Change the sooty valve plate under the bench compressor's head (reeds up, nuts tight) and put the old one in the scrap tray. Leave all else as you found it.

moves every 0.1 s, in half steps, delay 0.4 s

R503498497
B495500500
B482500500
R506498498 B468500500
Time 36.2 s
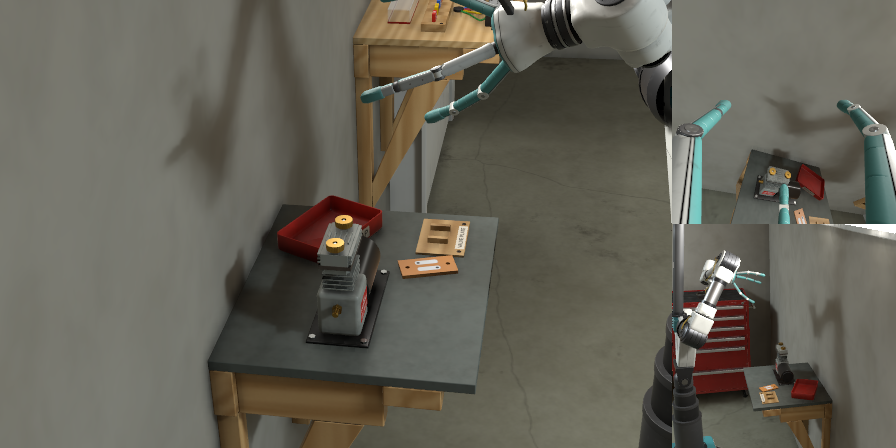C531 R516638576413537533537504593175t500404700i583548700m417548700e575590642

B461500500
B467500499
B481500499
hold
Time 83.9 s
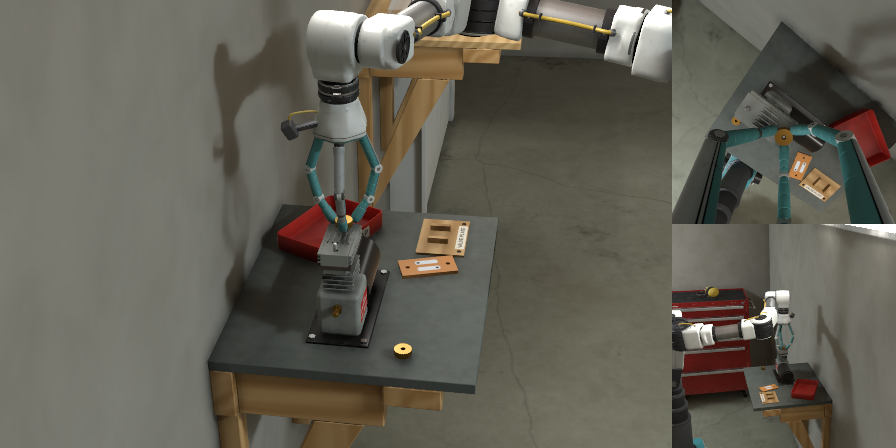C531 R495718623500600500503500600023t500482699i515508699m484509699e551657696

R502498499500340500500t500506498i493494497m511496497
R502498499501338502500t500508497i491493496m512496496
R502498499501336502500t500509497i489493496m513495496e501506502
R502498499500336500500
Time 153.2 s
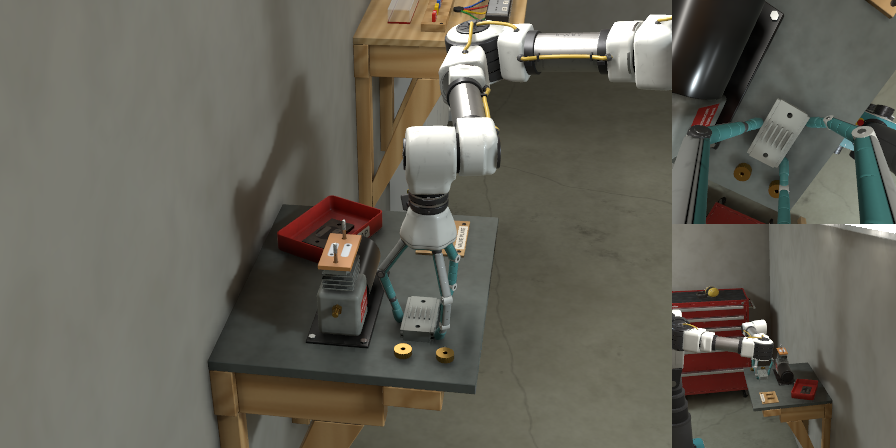C531 R527759614500600500599500483071t500459700i536521700m464521699e554682702

R502472499t500514498i489491498m511491498e500482504
R502448499499500503500e500468511
R504424499495500510500
R504394500490500523500
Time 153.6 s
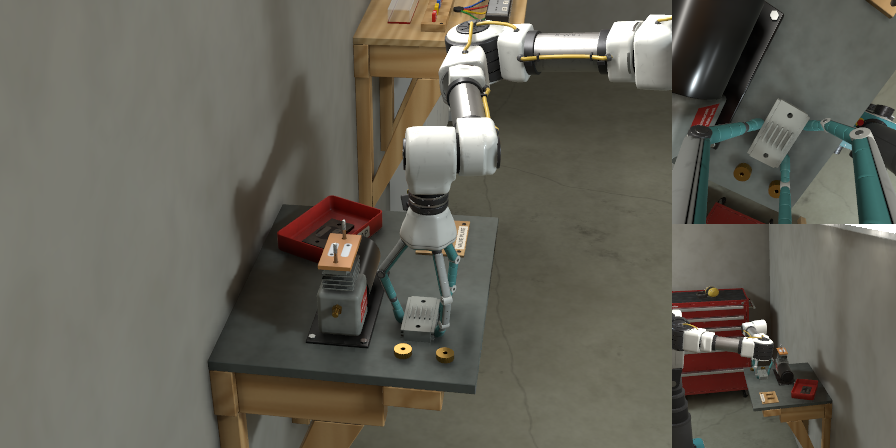C531 R527759614500600500599500483061t500460699i529520698m471520699e554682702

R503370501485500538500
R497356503483500543500
R490350502484500543500
R474350499490500530500
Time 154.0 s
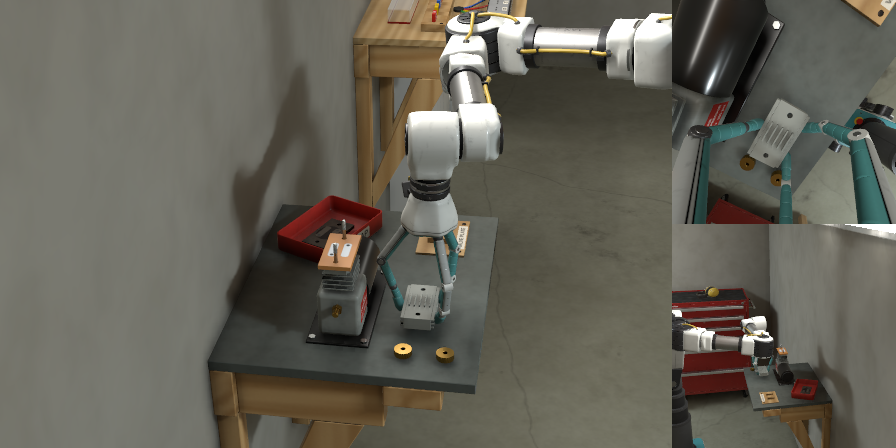C531 R527749614496600498599504483058t500460699i526519698m474519699e554677704

R456356498
R428370498503500497500e491422471
R402390496509500479500e473430437
R384422494516500464500e459444406
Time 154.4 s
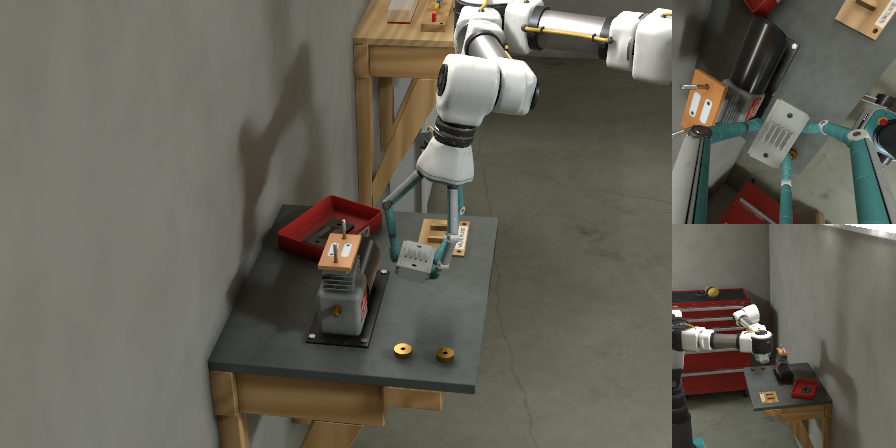C531 R524727614474596489595524482057t500460699i526519698m474520699e558668711

R380458491517500457500e454462387
R398496493514500460500
R422520494510500470500
R454532499t500513498i495492498m506492498
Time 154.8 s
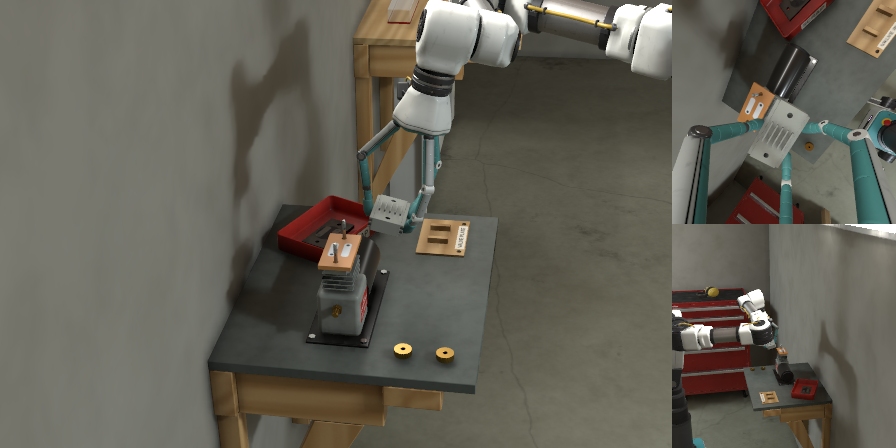C531 R511709614480598493597519483057t500460699i526519698m474520699e555657704

R477532501
R492522501502500499500
hold
hold
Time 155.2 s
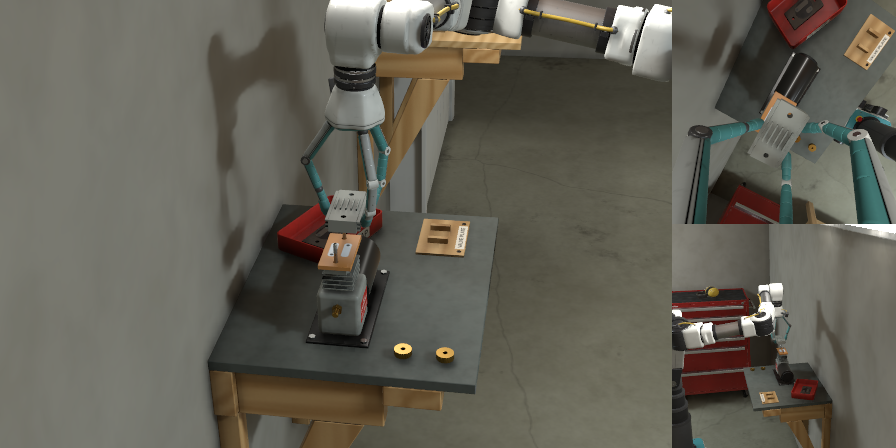C531 R498711613499600499599500484057t500460699i526519698m474520699e549656689

hold
hold
hold
R499500498501502502500
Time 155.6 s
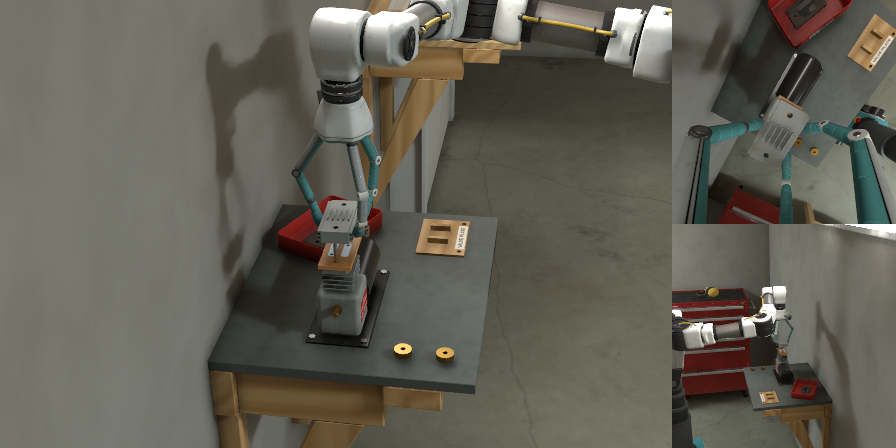C531 R497714614500600500599500484057t500460699i526519698m474520699e549657688

R499502498
R499506498
R501508497500502500500
R501510497
R501510497
hold
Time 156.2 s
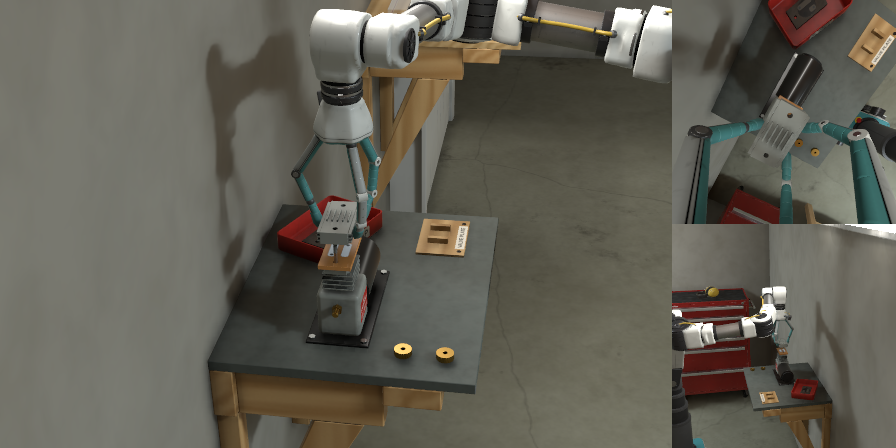C531 R497714614500600500599500483057t500460699i526519698m474520699e549658688

hold
hold
hold
R502508499
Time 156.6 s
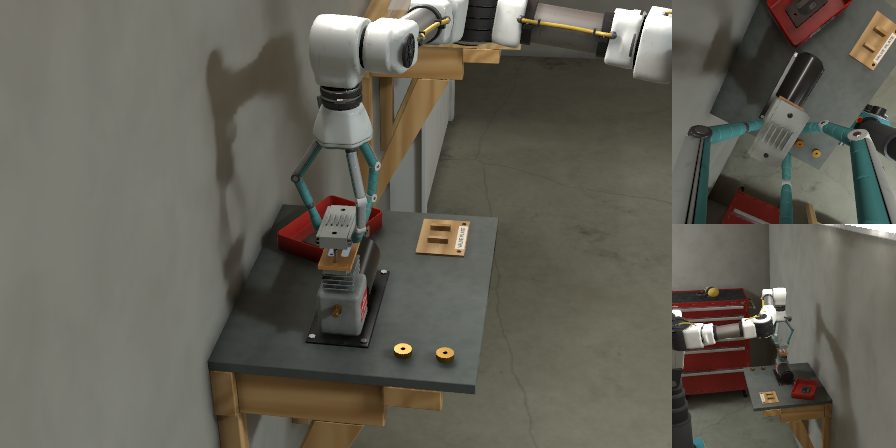C531 R497716614500600500598500482057t500460699i526519698m474520699e549659688

R502518499
R504528499
R504530499
R504526499
R502520499
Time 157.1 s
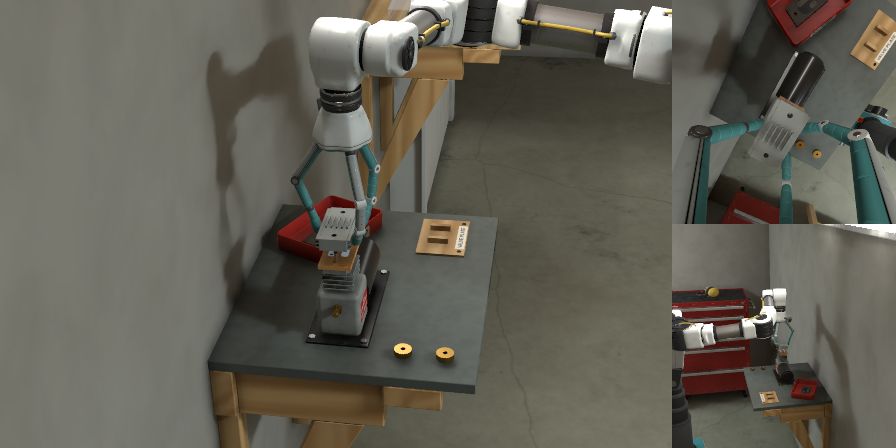C531 R496718614500600500598500482057t500460699i526519698m474520699e549660689

hold
R501504497
hold
hold
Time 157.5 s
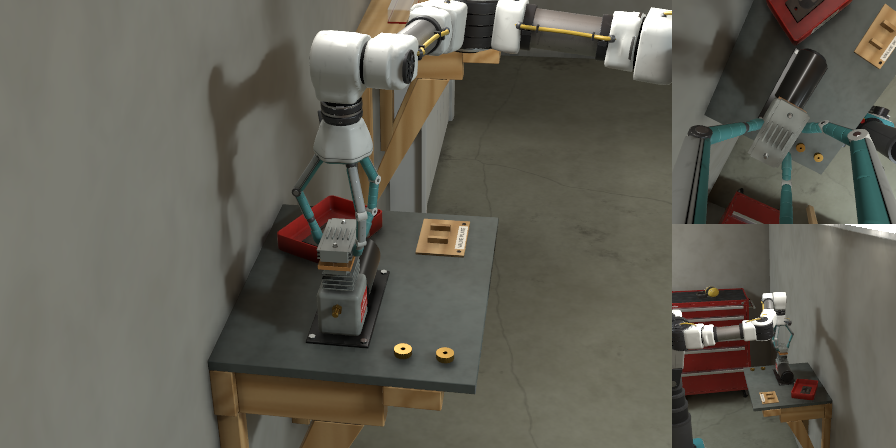C531 R497723614500600500598500482057t500460699i526519698m474520699e549662689

hold
Rt500512499i495493499m505492499
Rt500506500i501496500m499496500
R504494499t500501500i508500501m492500501
R502490499t500498500i510501501m490501501
R502478499i510501501m490501500
